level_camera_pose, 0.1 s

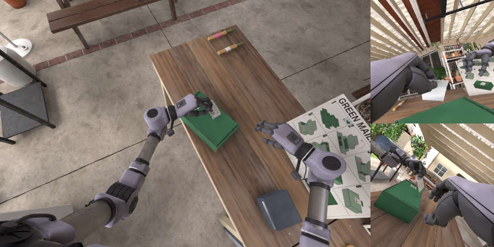R 302 644 206, -36 83 43, -56 -56 61, 43, tips 15 18 124, 23 74 125, 5 76 125, -11 40 66, -27 38 59. L 97 635 305, 87 49 4, -43 80 -42, 0, tips 15 -43 124, 21 -52 125, 5 -59 124, -12 -43 56, -28 -41 51. Base. Camera 811, 0 93 36, 100 0 0
R576661301464583543444444561043t500500500i500500500m500500500r500500500l500500500 L524659326587549504457580458000t500500500i500500500m500500500r500500500l500500500 B500500500

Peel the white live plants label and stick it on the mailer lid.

R562664309461578548449438559036t500503500i500496500m500495500l500500499 Lt502493498i499508496m500501500l500501501
